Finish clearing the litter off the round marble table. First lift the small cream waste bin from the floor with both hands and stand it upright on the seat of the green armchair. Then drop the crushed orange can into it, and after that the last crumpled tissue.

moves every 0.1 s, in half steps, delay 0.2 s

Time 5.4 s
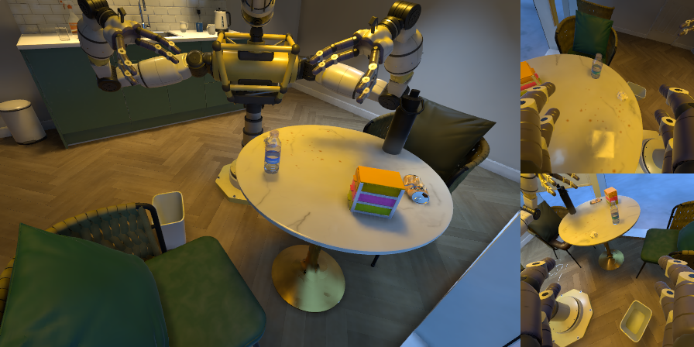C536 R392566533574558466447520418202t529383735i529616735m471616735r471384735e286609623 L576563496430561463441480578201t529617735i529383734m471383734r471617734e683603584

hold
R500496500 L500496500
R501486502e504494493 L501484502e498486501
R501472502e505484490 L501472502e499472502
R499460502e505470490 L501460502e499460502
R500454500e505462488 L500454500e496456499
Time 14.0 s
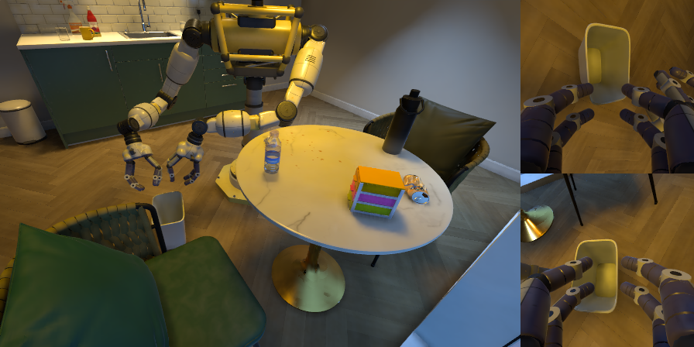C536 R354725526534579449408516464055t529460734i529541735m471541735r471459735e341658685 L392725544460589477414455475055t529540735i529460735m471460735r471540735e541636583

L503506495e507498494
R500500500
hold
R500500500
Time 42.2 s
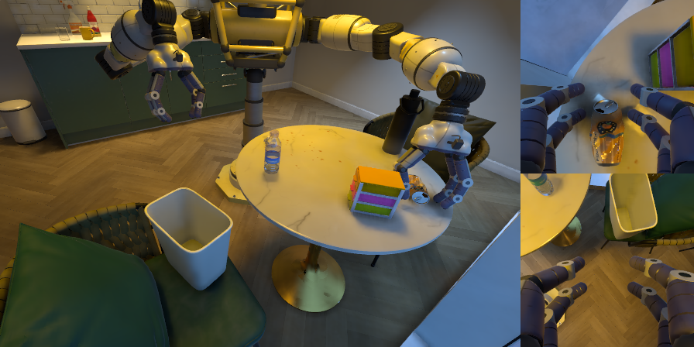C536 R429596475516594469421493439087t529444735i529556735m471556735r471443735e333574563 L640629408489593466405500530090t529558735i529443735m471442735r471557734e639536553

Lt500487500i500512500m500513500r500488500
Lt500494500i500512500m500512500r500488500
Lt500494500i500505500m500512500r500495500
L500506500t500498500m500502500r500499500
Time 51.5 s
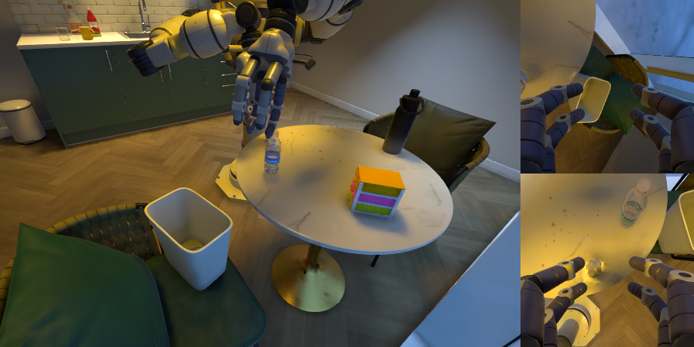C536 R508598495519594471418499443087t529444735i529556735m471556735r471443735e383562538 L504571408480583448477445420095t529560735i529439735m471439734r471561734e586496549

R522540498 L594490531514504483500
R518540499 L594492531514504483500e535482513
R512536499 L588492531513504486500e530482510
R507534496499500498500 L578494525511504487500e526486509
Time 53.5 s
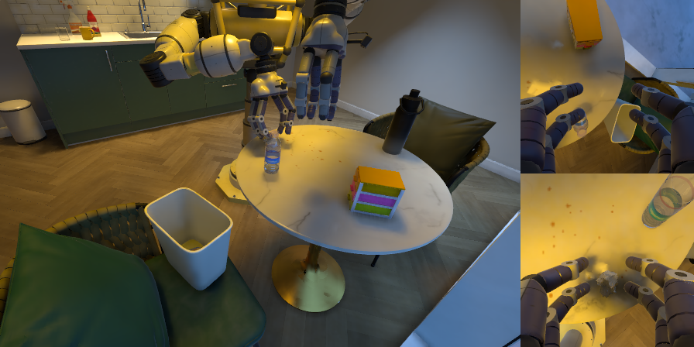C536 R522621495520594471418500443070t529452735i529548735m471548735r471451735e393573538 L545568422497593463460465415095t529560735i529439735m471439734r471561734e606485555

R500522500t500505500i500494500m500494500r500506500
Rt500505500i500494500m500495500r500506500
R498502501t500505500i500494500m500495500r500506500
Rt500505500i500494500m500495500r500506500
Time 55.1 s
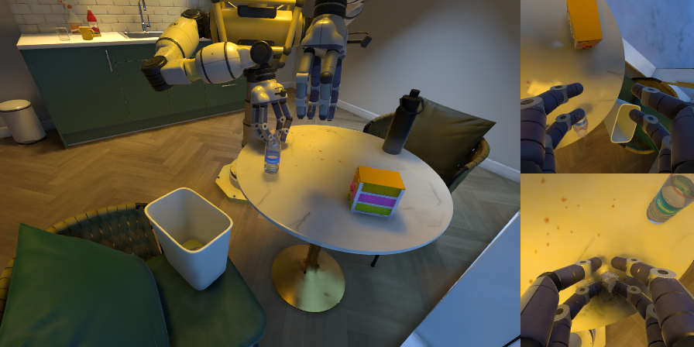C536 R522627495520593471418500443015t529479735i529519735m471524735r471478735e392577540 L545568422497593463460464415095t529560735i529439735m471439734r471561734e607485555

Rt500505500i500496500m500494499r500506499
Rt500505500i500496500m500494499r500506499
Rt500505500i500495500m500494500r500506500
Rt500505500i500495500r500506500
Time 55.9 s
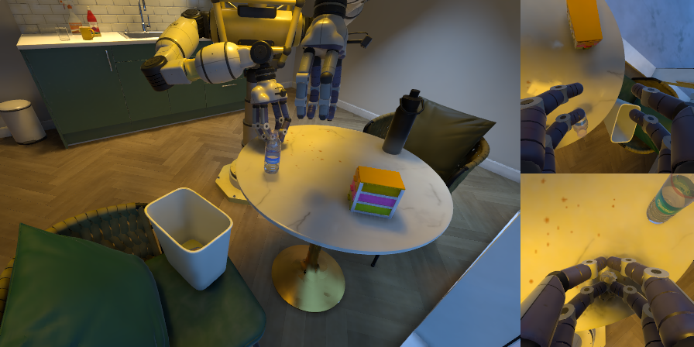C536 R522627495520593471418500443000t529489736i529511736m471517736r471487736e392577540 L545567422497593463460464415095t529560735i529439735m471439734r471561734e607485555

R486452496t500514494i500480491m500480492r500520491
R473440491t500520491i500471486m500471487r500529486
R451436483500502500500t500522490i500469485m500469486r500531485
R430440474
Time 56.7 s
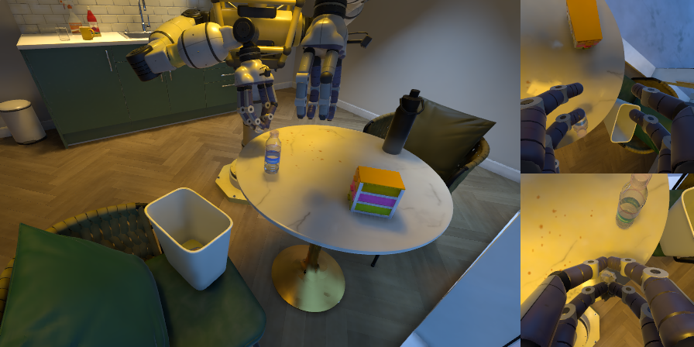C536 R503608489520593469417499445000t529491735i529510736m471514735r471489735e380567539 L544567422496593462460464415095t529560735i529439735m471439734r471561734e607485556

R416492439499502502500e448492515
R426492430499504502500
R434494421499504502500
R440496415
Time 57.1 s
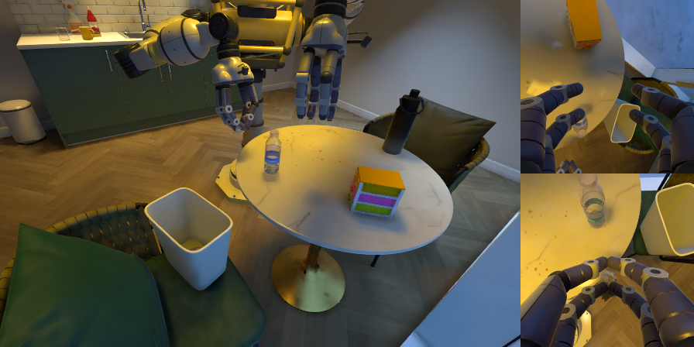C536 R484605477519593469416499445000t529491735i529510736m471514735r471489735e365566543 L544567422496593462460464415095t529560735i529439735m471439734r471561734e607485556

R448496413496504501500
R453496409494504502500
R459496408494504502500
R462498403492504502500
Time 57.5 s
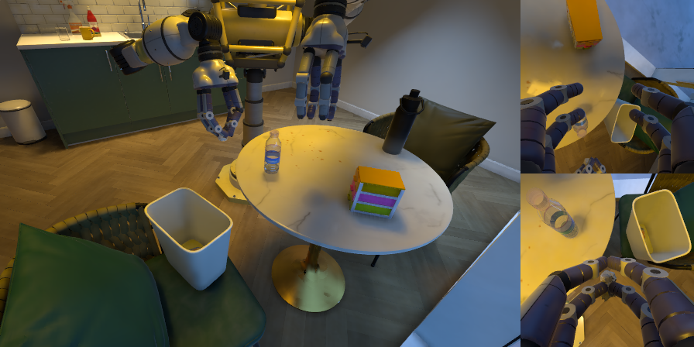C536 R471604458518593469415499447000t529491735i529510736m471514735r471489735e361563544 L544567422497593463460464415095t529560735i529439735m471439734r471561734e607485556

R467500406492504502500
R468502403
R470508403492504500500
R469516401
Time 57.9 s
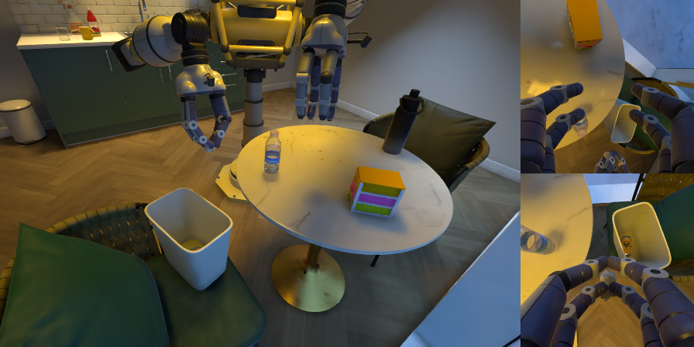C536 R462604437517593468415497448000t529491735i529510736m471514735r471489735e365559542 L545567422497593463460465415095t529560735i529439735m471439734r471561734e606485555

R472526402490506503500
R476532403
R480546410490504503500 L500500500
R483556418488506503500
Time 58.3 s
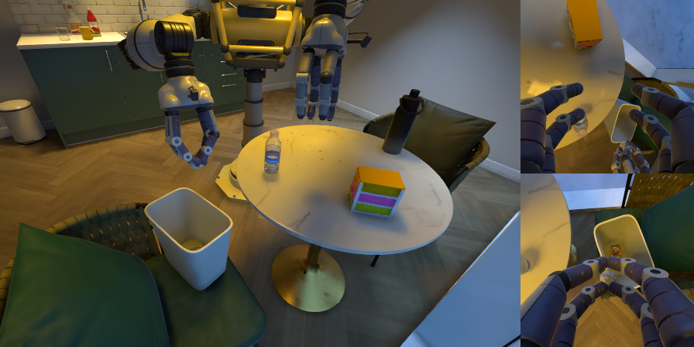C536 R455608415516593467414497450000t529491735i529510736m471514735r471489735e375556539 L544567422497593463460465415095t529560735i529439735m471439734r471561734e606485555

R487568427
R492576436488506503500
R498574449
R502566462
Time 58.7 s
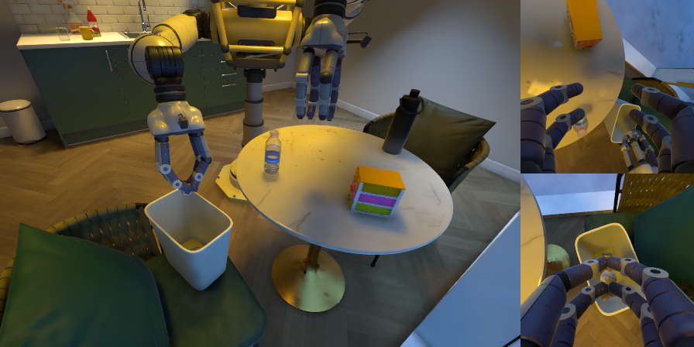C536 R451621398515592465413496452000t529491735i529510736m471514735r471489735e390555535 L544567422497593463460465415095t529560735i529439735m471439734r471561734e606485555

R504548476
R504534484
R504518491
hold
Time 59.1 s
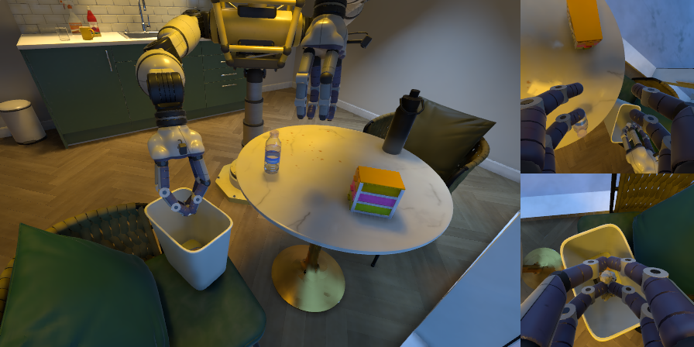C536 R451635391514592462412494453000t529491735i529510736m471514735r471489735e403559535 L544568422497593463460465415095t529560735i529439735m471439734r471561734e606485555

R502500499496502501500
hold
hold
hold
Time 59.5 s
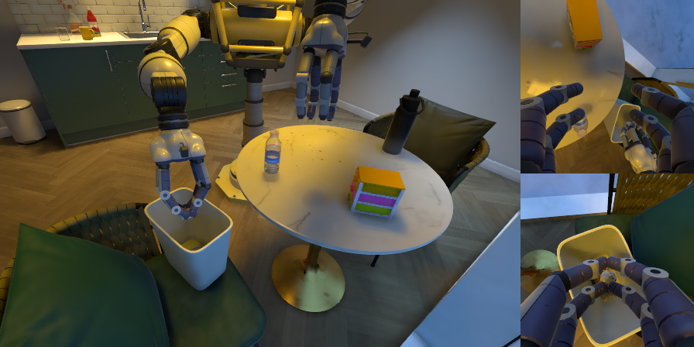C536 R451636390513591460412492454000t529491735i529510736m471514735r471489735e402560535 L545567422497593463460464415095t529560735i529439735m471439734r471561734e607485555

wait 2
Rt500520490
R500498500t500511493i500480489m500481490r500519489
Rt500489498i500507497m500506497r500493497
R500496500t500469501i500525499m500527499r500471499
Rt500474501i500536501m500532501r500467501
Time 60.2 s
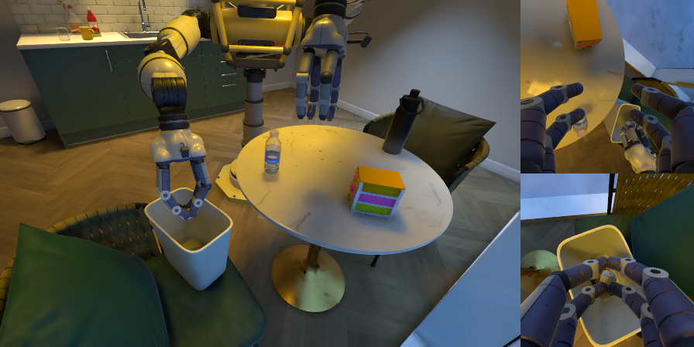C536 R451636390513591460412492454000t529490735i529510735m471514735r471489735e401560535 L544568422497593463460464415095t529560735i529439735m471439734r471561734e607485555

R500498500t500476500m500527501r500470501
R500498500t500489499m500511500r500487500
R500496500m500502500r500496500
R500496500
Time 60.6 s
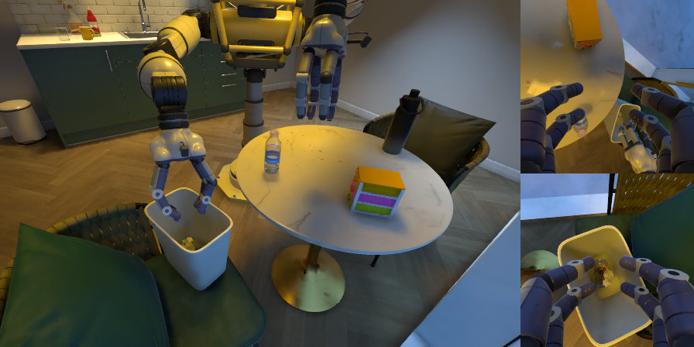C536 R451635390513591460412492454054t529461735i529541735m471544735r471458735e401560535 L544568422497593463460464415095t529560735i529439735m471439734r471561734e607485555

R500496500
R500492500
R500482500
R499458502
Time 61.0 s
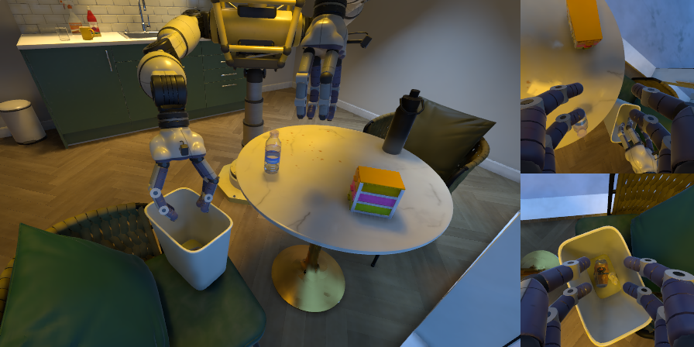C536 R451634390513591460412492454066t529455734i529546735m471546735r471454735e401559535 L544567422497593463460464415095t529560735i529439735m471439734r471561734e607485555

R498434507e483480499
R496414516
R495404524
R493402535
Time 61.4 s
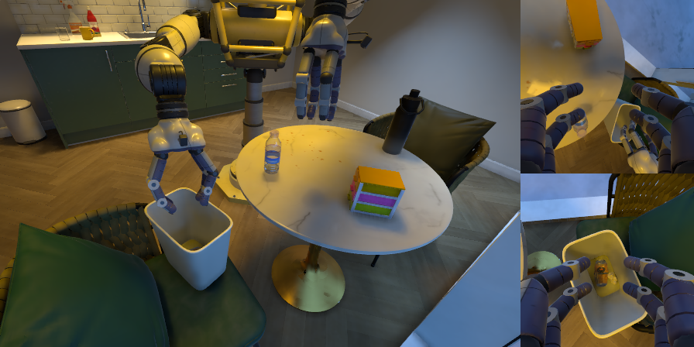C536 R451623391513591460411492454066t529455734i529546735m471546735r471454735e396555535 L544567422497593463460464415095t529560735i529439735m471439734r471561734e607485555

R492408544
R490424546
R490440545
R492456538
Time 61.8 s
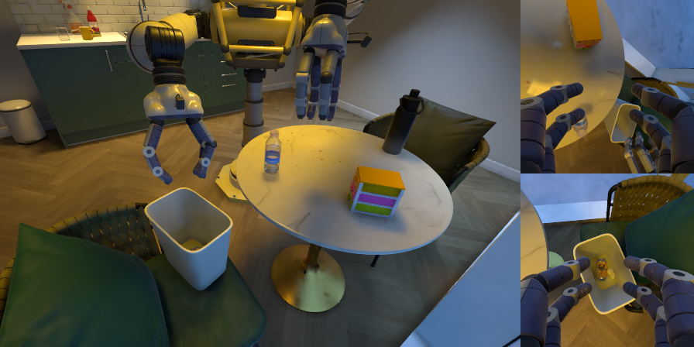C536 R450603400512590458411491455066t529455734i529546735m471546735r471454735e382550536 L545567422496593462460464415095t529560735i529439735m471439734r471561734e607485555

R494468531
R497484518
hold
hold
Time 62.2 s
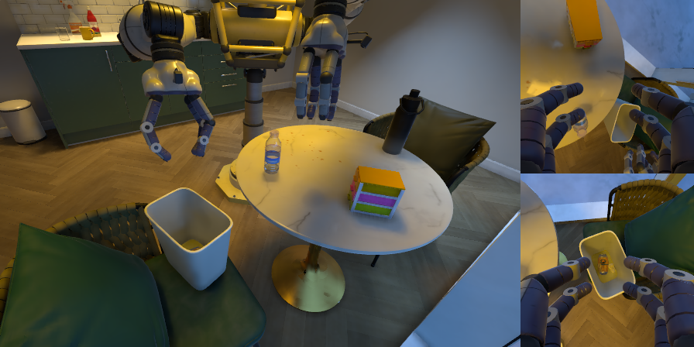C536 R449594407512590458411491454066t529455734i529546735m471546735r471454735e376548537 L544567422496593463460464415095t529560735i529439735m471439734r471561734e607485555

hold
hold
hold
hold
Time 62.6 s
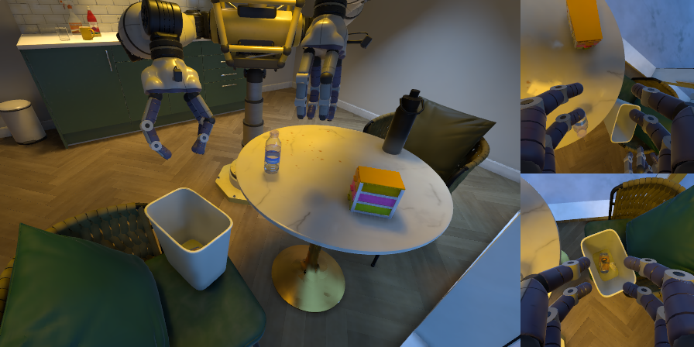C536 R449594407513591460412492454066t529454734i529546735m471546735r471454735e376548537 L545568422497593463460464415095t529560735i529439735m471439734r471561734e607485555

hold
hold
hold
hold
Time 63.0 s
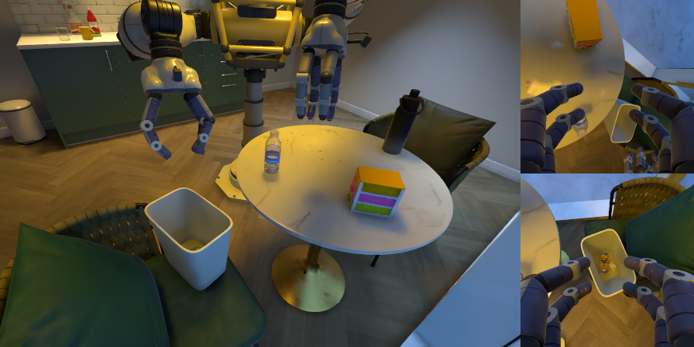C536 R448594408513591460412492454066t529454734i529546735m471546735r471454735e377547537 L544568422497593463460464415095t529560735i529439735m471439734r471561734e607485555

hold
hold
hold
hold
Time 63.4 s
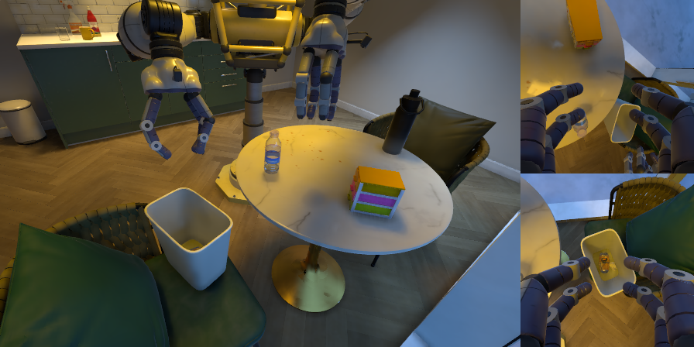C536 R448594408513591460412492454066t529454734i529546735m471546735r471454735e377547537 L544568422497593463460464415095t529560735i529439735m471439734r471561734e607485555

done
